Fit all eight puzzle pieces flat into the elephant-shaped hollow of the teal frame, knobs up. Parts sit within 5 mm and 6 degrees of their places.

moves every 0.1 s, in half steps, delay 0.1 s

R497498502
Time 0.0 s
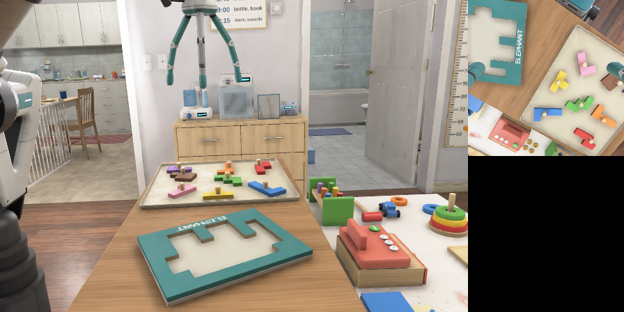C516 R480514458500600500494500600175t500404700i583548700m417548700e446457374

B500504500
B500513500
B500525500
B500537500
B500548499
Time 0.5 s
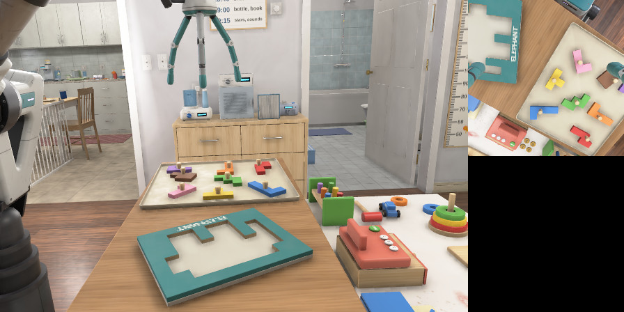C516 R480514466500600501494499600175t500404700i583548700m417548700e445457386

R498498513 B500556499
B500560500
B500562500
B500562500
B500559500
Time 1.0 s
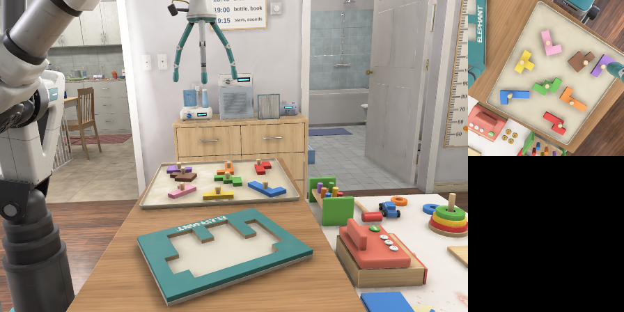C516 R478514501500600500494500600175t500404700i583548700m417548700e443457419

B500553500
B500546499
B500537500
B500525500
B500513500
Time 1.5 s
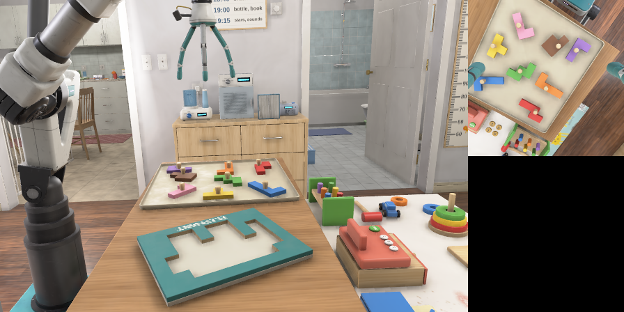C516 R476514525500600499494501600175t500404700i583548700m417548700e441458440

hold
hold
hold
hold
hold
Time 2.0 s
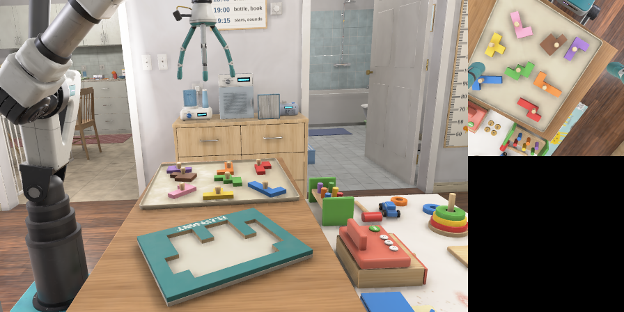C516 R476514524500600500494500600175t500404700i583548700m417548700e441458440

R493508504500504500500t500503500i497499500m503499500 B500500500
R490518503500508500500t500509500i492496500m508496500
R486532499500512500500t500512500i490494500m510494500
R483542498500516500500t500511500i491494500m509494500
R478554499500520500500t500511500i491494500m509494500
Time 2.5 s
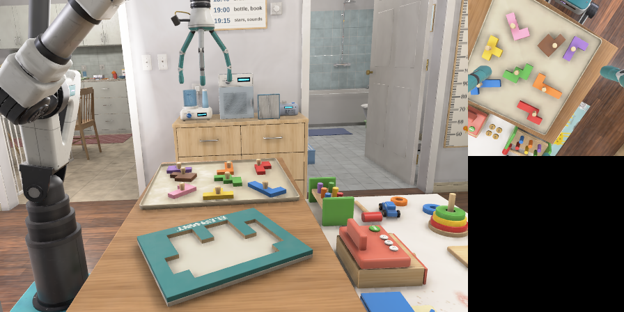C516 R474520524500600500501500600154t500417700i572542700m428542700e442459439

R474562499500524500500t500511500i491495500m509495500e502508483
R470574496500526500500t500511500i490495500m510495500e499506482
R467582496500530500500t500511500i490495500m510495500
R466588497500532500500t500511500i490494500m510494500
R466588497500532500500t500511500i491494500m509494500
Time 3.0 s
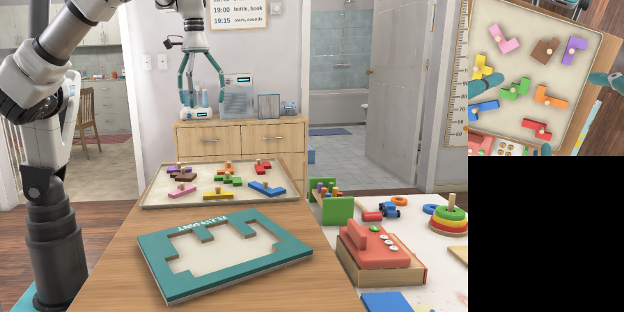C516 R469535523500600500520500598122t500433700i559534700m441534700e442460435

R466588497500532500500t500511500i490494500m510494500e507512492
R466588497500532500500t500511500i490494500m510494500e507510496
R466590497500532500500t500511500i490494500m510494500e508510498
R466590497500532500500t500512500i490494500m510494500e511512503
R467586496500530500500t500512500i490494500m510494500e512514505
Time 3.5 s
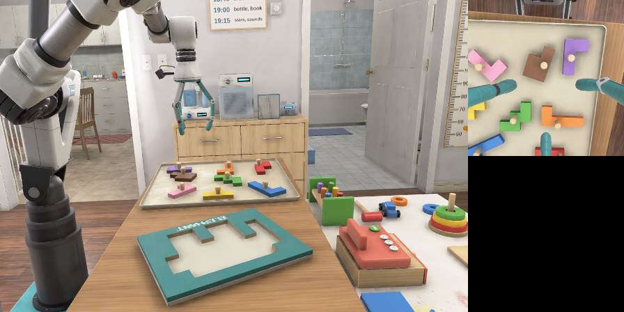C516 R461558521500600500546500589082t500453700i542524700m458524700e443462435

R468580497500528500500t500512500i489494500m511494500e513514506
R471574498500526500500t500512500i489494500m511494500e513514511
R476568498500524500500t500513500i489494500m511494500
R478562499500520500500t500513500i489494500m511494500
R483554498502516499500t500506500i489494500m511494500
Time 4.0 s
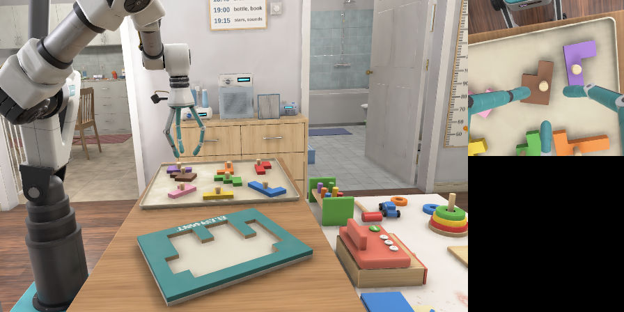C516 R455575520500600499563501577043t500474700i525514700m475514700e446465438

R486548499502510499500t500506500i495497500m505497500
R491542501500506500500t500503499i498499499m502499499
R494534501t500509498i493496497m507496497
R498526501t500501500i499499500m501499500e508510507
R498514501i500500501m500500501
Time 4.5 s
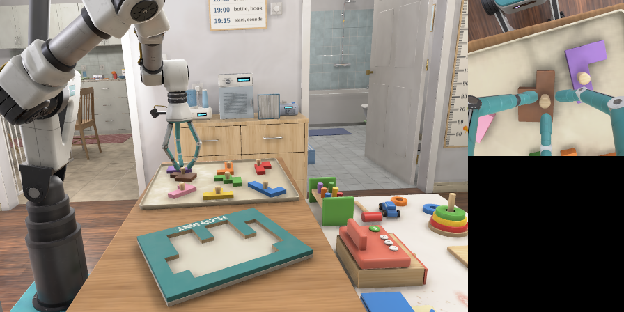C516 R454584520500600499567501574023t500483698i516509698m484509698e449468440

hold
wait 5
R498496504
hold
hold
hold
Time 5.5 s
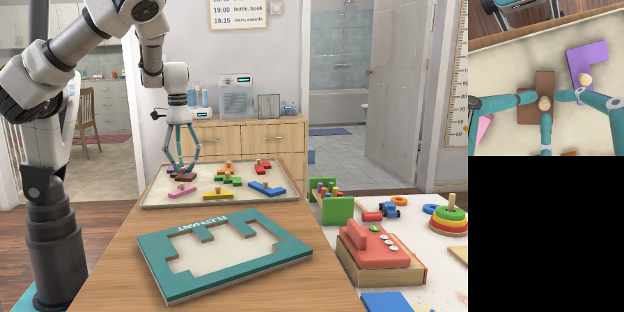C516 R454586520500600500567501574027t500480700i518510700m482510700e449468441

R499500498t500503500i497498500m503498500
Rt500505500i496497500m504497500
R499500498t500505500i495497500m505497500
R500496500t500505500i495497500m505498500
R498484501t500505500i495498500m505498500
R500468500t500505500i495498500m505497500
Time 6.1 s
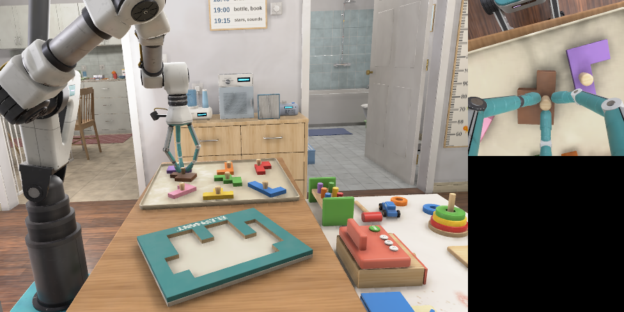C516 R454586520500600500567501574014t500487700i512507700m488507700e449468440

R502448496499496498500t500502499i498499499m502498499
R511436487500488500500t500506497i492494496m509495496
R523438464500474500500t500511495i485491493m515491493e476492442
R537448440500458500500t500514495i482490492m518490492
R550464414500442500500
